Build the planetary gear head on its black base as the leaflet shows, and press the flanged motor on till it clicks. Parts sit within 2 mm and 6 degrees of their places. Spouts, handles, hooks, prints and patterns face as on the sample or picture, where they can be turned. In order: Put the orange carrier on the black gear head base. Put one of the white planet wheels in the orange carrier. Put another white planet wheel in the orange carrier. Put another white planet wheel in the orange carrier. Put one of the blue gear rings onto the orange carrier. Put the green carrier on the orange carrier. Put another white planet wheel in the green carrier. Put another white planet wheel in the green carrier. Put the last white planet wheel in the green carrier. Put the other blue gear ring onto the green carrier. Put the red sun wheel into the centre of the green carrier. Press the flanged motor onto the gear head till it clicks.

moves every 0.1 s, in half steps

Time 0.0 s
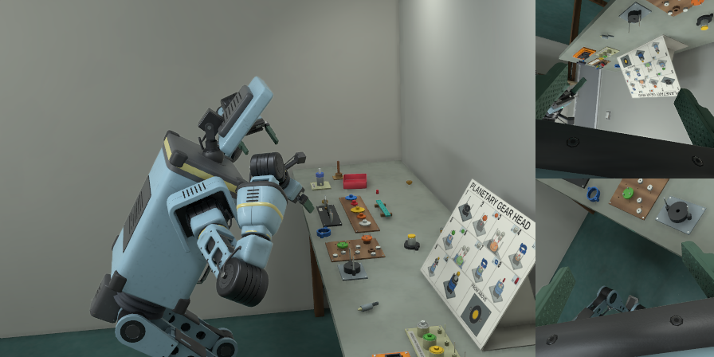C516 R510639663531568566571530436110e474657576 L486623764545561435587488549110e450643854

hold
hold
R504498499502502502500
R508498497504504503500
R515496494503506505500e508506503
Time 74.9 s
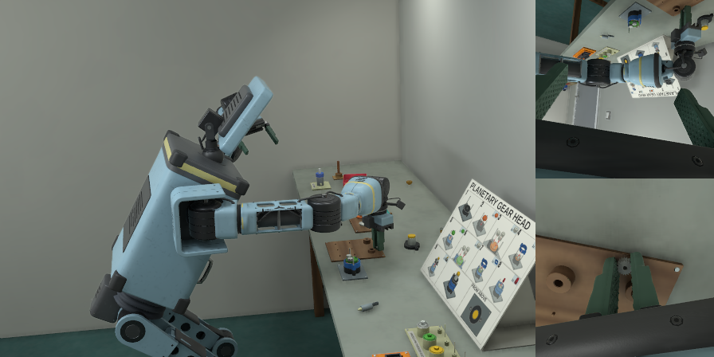C516 R578708723501600500545500411013e529650663 L486623764545561435587488549110e450643854

hold
hold
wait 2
R500494502
R500486500
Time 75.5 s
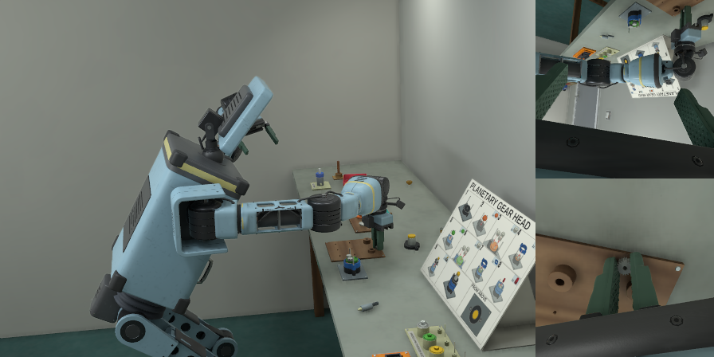C516 R578707723500600500545500411013e529650663 L486623764545561435587488549110e450643854

R499470496500504500500
R495456489500510500500
R485444476500514502500
R473442460500518502500
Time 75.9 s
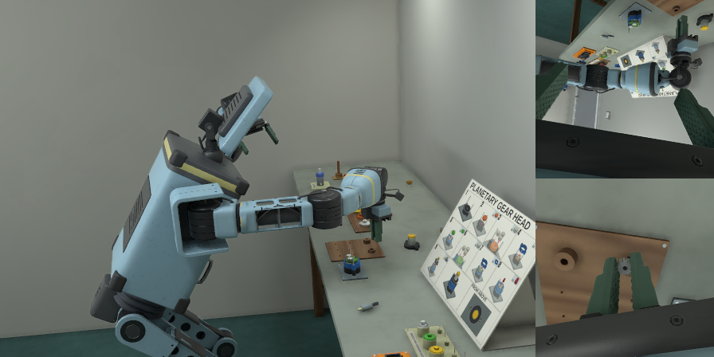C516 R575697720500600500538500407013e530646659 L486623764545561435587488549110e450643854

R462446438500522500500
R455456421500524500500e492472396
R448468412500526502500
R446480412500526502500
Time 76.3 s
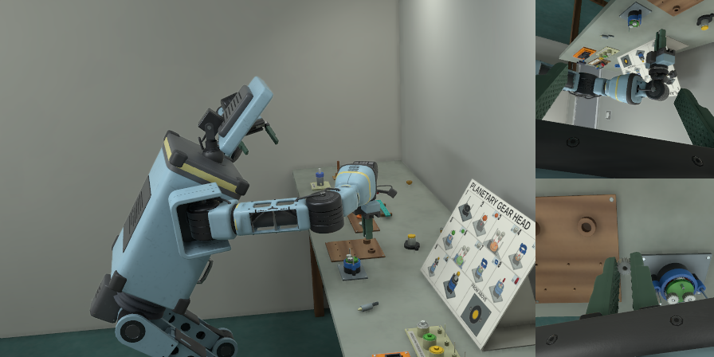C516 R565689703501600500520500402013e528640638 L486623764545561435587488549110e450643854

R449490418500522502500
R456498427500520502500
R464504440500516502500
R472508456500512502500
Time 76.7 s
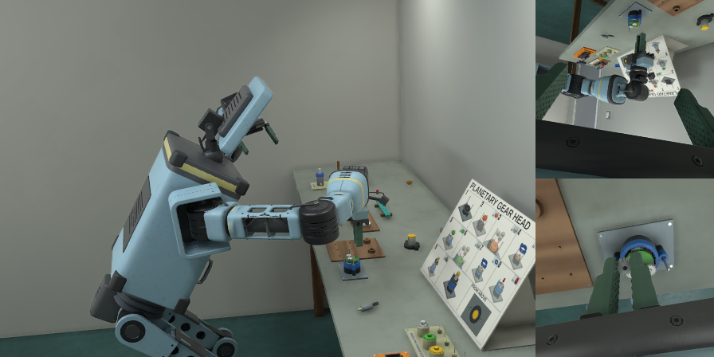C516 R557688690501600500508500400013e523641621 L486623764545561435587488549110e450643854

R482510471500508502500
R490510484500506502500
hold
hold
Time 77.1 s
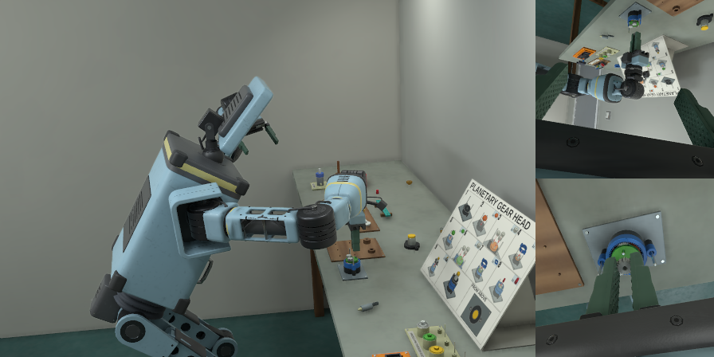C516 R555690686500600500503500400013e521642616 L486623764545561435587488549110e450643854

hold
R500504500
R502506500
R502510500500502500500
R502510502
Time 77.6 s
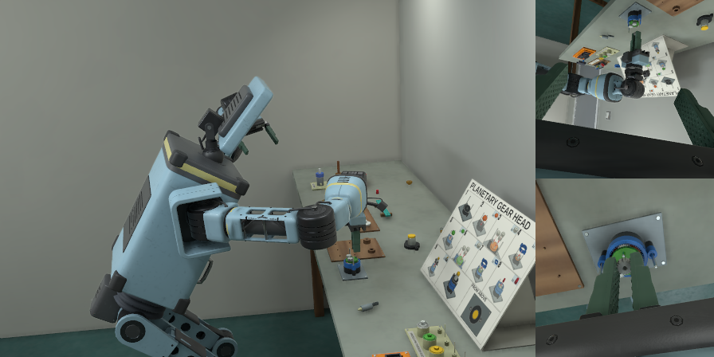C516 R555691686500600500503500400013e521642617 L486623764545561435587488549110e450643854

R500512502
R500512500
R500512500
R500510500
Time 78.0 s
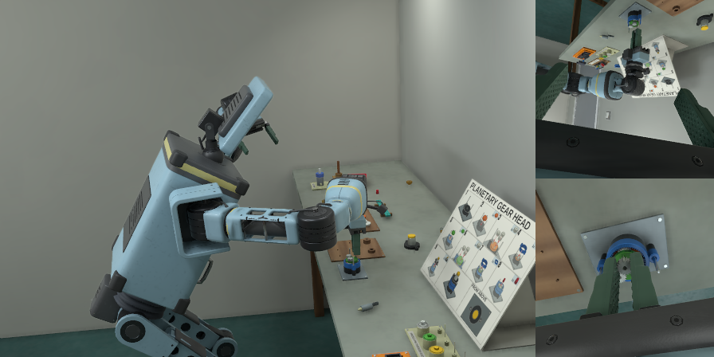C516 R555694686500600500502500400013e521643617 L486623764545561435587488549110e450643854

R500510500
R500510500
R500510500
R500510500
